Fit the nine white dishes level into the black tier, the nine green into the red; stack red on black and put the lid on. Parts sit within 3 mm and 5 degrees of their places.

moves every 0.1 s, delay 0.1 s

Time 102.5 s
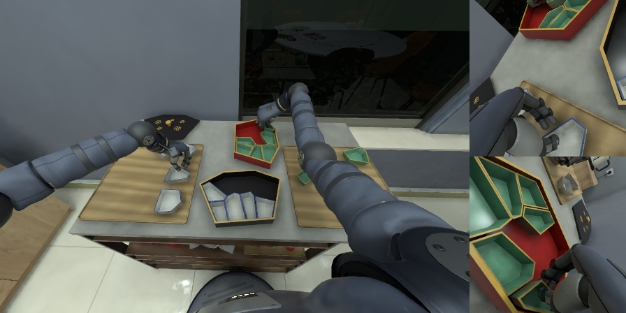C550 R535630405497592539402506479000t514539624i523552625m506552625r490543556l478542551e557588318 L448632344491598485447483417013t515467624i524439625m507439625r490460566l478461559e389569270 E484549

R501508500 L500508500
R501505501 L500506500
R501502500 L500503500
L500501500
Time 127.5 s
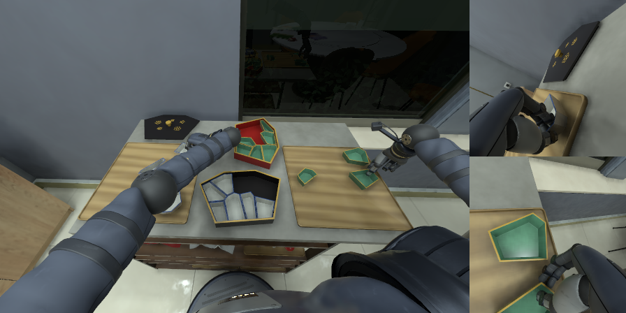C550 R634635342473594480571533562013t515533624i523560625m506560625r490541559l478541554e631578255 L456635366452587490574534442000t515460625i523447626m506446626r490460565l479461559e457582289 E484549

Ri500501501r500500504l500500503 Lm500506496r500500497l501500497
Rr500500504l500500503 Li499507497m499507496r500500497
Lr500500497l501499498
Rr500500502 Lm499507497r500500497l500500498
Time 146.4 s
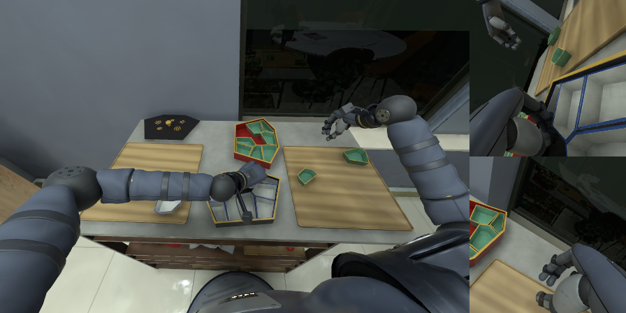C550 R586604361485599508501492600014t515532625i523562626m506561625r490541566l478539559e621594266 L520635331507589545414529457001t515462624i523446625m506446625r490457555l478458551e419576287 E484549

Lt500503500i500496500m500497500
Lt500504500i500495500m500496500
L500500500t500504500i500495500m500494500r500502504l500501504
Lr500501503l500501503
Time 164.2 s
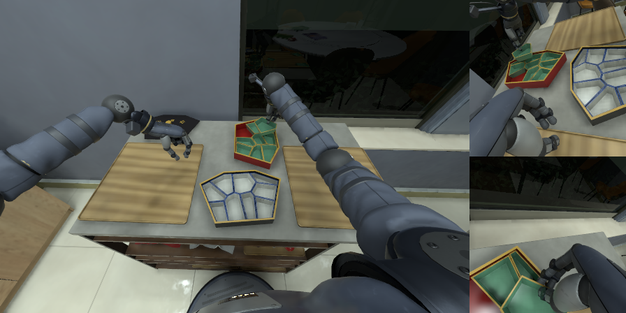C550 R533615399483598502576512563000t515540624i524552626m506554625r490543556l478542550e559588317 L454609340512597480414500448014t515468625i524439625m507438625r490460566l479461560e388565270 E484549

R461501511501514499500i498492497m500495498
R474501507501509499500
R489500502
hold
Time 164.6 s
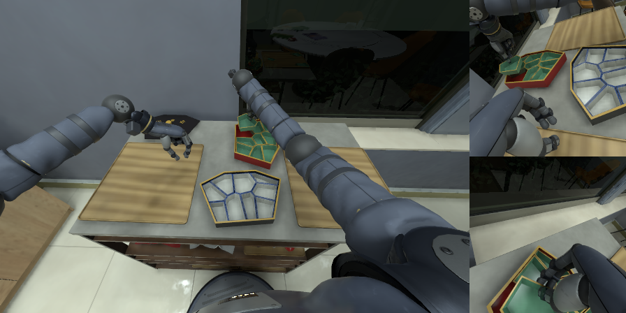C550 R519615403485599505587510549000t515540624i524552626m506554625r490543556l478542550e545582320 L454609340512597480414500448014t515468625i524439625m507438625r490460566l479461560e388565270 E484549

R502500500500500500500
hold
R499499500
R499502500499503500500
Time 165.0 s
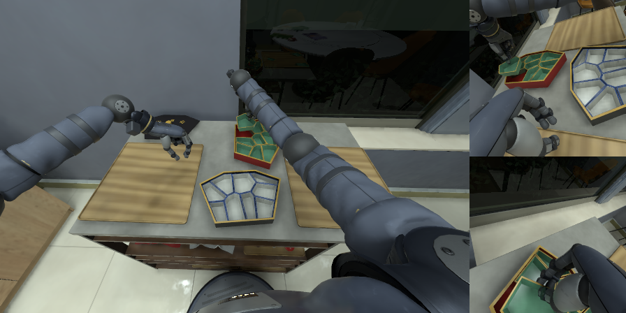C550 R519616403485599505587510549000t515540624i524552626m506554625r490543556l478542550e544582320 L454609340512597480414500448014t515468625i524439625m507438625r490460566l479461560e388565270 E484549

R500508501498509501500
R500513501498510501500
R499517500499505500500
R500518500
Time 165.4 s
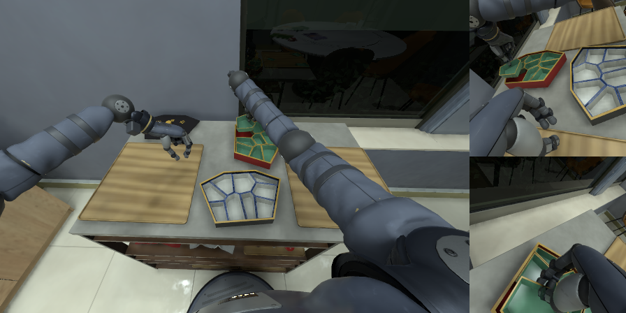C550 R518620404485599505591512539000t515540624i524552626m506554625r490543556l478542550e540580320 L454609340512597480414500448014t515468625i524439625m507438625r490460566l479461560e388565270 E484549

R500516500
R500512499
R500510499
R500507500
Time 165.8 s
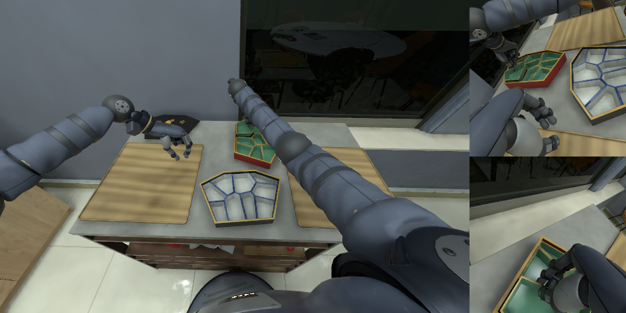C550 R518626404485599505591512539000t515540624i524552626m506554625r490543556l478542550e539581319 L454609340512597480414500448014t515468625i524439625m507438625r490460566l479461560e388565270 E484549

R500504500t503514495
R500502500
R500502500
Rt502507498i499496499m500497499
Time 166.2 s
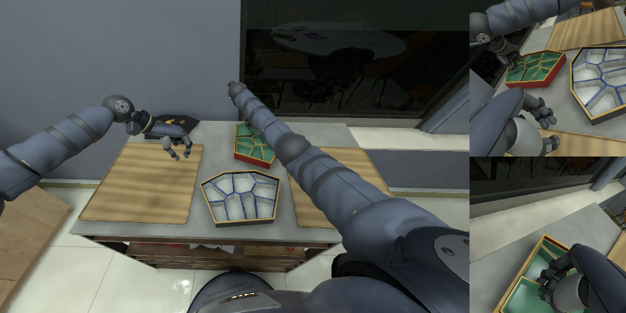C550 R518628404485599505591512539000t515540624i524552626m506554625r490543556l478542550e539582319 L454609340512597480414500448014t515468625i524439625m507438625r490460566l479461560e388565271 E484549

Rt499500500i500499500m500500501
Rt500499500i500501500m500502500
Rt500498500i500503500m500503500
Rt500497499i500505500m500505500
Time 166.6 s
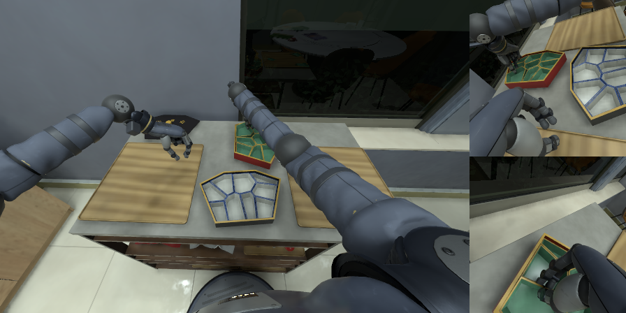C550 R518629404485599505591512539002t515537625i524553626m506555625r490543556l478542550e539582319 L454609340512597480414500448014t515468625i524439625m507438625r490460566l479461560e388565271 E484549

Rt500495499i500508499m500507500r500499502l500499501
Rt500496500i500506500m500507501r500496503l501498505
Rr500498506l500499504
R501496500m500499500r500499504l501498504
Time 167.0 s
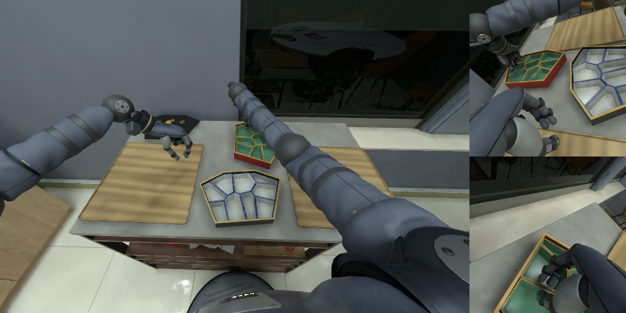C550 R518629404485599505591512539014t514533624i524561625m506563625r490540558l478540554e539582319 L454609340512597480414500448014t515468625i524439625m507438625r490460566l479461560e388565271 E484549

R501488500m500498500r500500503l501499504
R501479499r500500502l501499504
R502474497500498500500r500500502
R505473494499495499500r500500502e516499503
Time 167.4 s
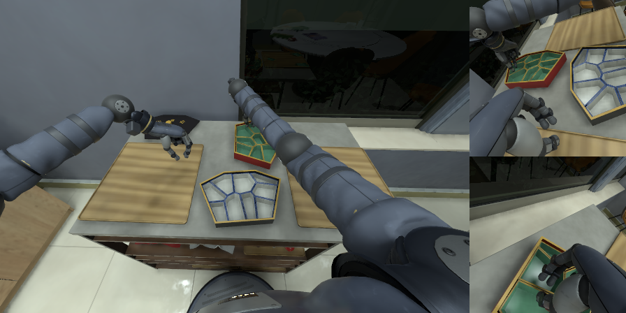C550 R519622403485599505591512539014t515532624i524561626m506561626r490540563l479539558e541581320 L454609340512597480414500448014t515468625i524439625m507438625r490460566l479461560e388565270 E484549

R510475490497491498500r500500502l500500501
R514475485496487498500r500500502
R517472481496484498500
R518468479495482498500
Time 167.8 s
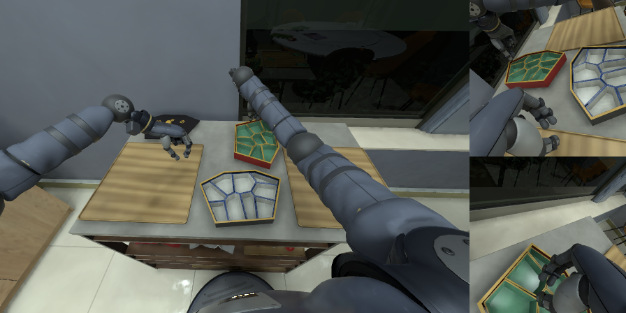C550 R524610398488599499584511553014t515532624i524561626m506561626r490540565l479539560e553583320 L454609340512597480414500448014t515468625i524439625m507438625r490460566l479461560e388565270 E484549

R519467479495482497500
R519467479496482496500e533493500
R518467479496481496500e544477502
R517470481496483497500e544469502
